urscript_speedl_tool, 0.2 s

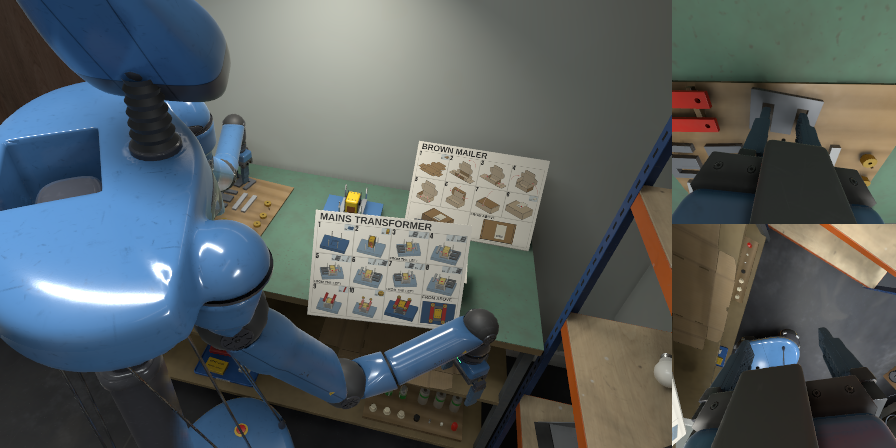R 344 1045 628, 0 100 0, 38 0 -93, 94. L -319 1046 1461, 0 100 0, 88 0 -48, 38. Base. Camera 1936, 3 65 76, 100 -4 0

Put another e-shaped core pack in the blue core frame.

speedl(in_tool([0.000, 0.000, 0.000, 0.00, 0.00, 0.00]), a=5) # right
rq_move(0) # right
speedl(in_tool([0.002, 0.002, 0.040, 0.01, -0.02, 0.02]), a=5) # left
rq_move(151) # left
set_base([0.000, 0.000, 0.00])
